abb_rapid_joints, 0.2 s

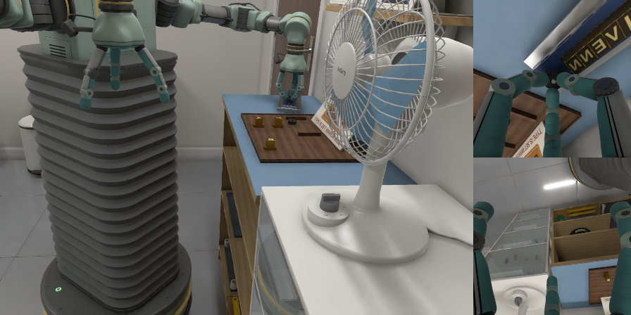R joints 99 54 -80 126 -120 126 120, 383 -241 199, 0 0 -100, 0 100 0, 142, tips 0 -82 147, 71 41 147, -71 41 147. L joints 56 80 -57 102 -131 109 86, 398 497 57, 0 -1 -100, -17 99 -1, 13, tips 0 15 144, 13 -7 145, -13 -7 145. Torso joints 360. Base. Camera 950 -710 391, -49 77 -41, 83 55 5
T_ROB_R: MoveAbsJ [99.0,53.6,-79.9,125.6,-119.7,125.7,119.5], vmax, fine, tool0;
T_ROB_R: g_MoveTo 142.1;
T_ROB_R: Set_thumb [0.0,-81.8,146.7];
T_ROB_R: Set_index [70.7,40.8,146.7];
T_ROB_R: Set_middle [-70.7,40.8,146.7];
T_ROB_L: MoveAbsJ [55.9,79.6,-57.5,102.4,-130.8,109.2,85.8], vmax, fine, tool0;
T_ROB_L: g_MoveTo 13.3;
T_ROB_L: Set_thumb [0.0,15.0,144.5];
T_ROB_L: Set_index [12.6,-6.8,145.2];
T_ROB_L: Set_middle [-13.1,-6.8,145.2];
Set_torso [359.9];
Set_base [0.0,0.0,0.0];

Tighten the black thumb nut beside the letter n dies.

T_ROB_R: MoveAbsJ [99.0,53.5,-80.0,125.4,-119.7,125.7,119.5], vmax, fine, tool0;
T_ROB_L: MoveAbsJ [58.0,79.8,-60.6,102.4,-130.0,107.5,51.2], vmax, fine, tool0;
T_ROB_L: g_MoveTo 0.0;
T_ROB_L: Set_thumb [0.0,9.0,141.5];
T_ROB_L: Set_index [1.6,-0.8,139.2];
T_ROB_L: Set_middle [-2.1,-0.8,139.2];
Set_base [0.0,-0.1,0.0];
